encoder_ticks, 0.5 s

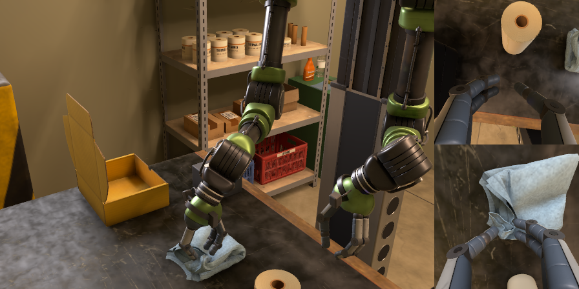R joints -35 17 77 -27 -64 -141, 552 43 912, -1 -7 -100, -100 1 1, 26, tips 0 -22 146, 12 21 147, -12 21 146. L joints 31 -16 126 47 -110 69, 387 288 1000, 34 0 -94, 0 -100 0, 24, tips 0 21 146, 12 -20 147, -12 -20 146. Torso joints 760. Base. Camera 1047 750 1612, -54 -71 -44, -80 61 0
1653,2238,2922,1738,1324,449,26,0,-22,146,12,21,147,-12,21,146,2401,1866,3478,2583,794,2828,24,0,21,146,12,-20,147,-12,-20,146,760,0,0,2048

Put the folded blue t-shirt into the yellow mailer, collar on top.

1645,2136,3064,1681,1392,492,26,0,-22,146,12,21,147,-12,21,146,2400,1867,3477,2583,794,2829,24,0,22,146,12,-20,147,-12,-20,147,760,0,0,2048
